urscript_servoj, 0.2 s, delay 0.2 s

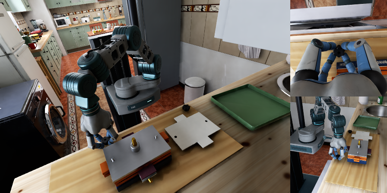R joints -74 127 37 72 0 71 -94, 386 -216 38, 0 0 -100, 76 66 0, 28, tips 0 -23 157, 24 0 157, 0 24 157, -24 0 157. Torso joints 584. Base. Camera 798 -184 484, -76 31 -58, 45 89 -11
servoj([-1.2949, 2.2224, 0.6453, 1.2566, 0.0064, 1.2416, -1.6480])
rq_move(210)
set_thumb([0.000, -0.023, 0.157])
set_index([0.024, 0.000, 0.157])
set_middle([0.000, 0.024, 0.157])
set_ring([-0.024, 0.000, 0.157])
set_torso([0.584])
set_base([0.000, 0.000, 0.0000])

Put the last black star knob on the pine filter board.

servoj([-1.2763, 2.2099, 0.6359, 1.2993, -0.0027, 1.2038, -1.6428])
rq_move(234)
set_thumb([0.000, 0.000, 0.144])
set_index([-0.010, 0.000, 0.135])
set_middle([0.000, -0.010, 0.134])
set_ring([0.010, 0.000, 0.135])
set_base([0.000, 0.000, 0.0003])
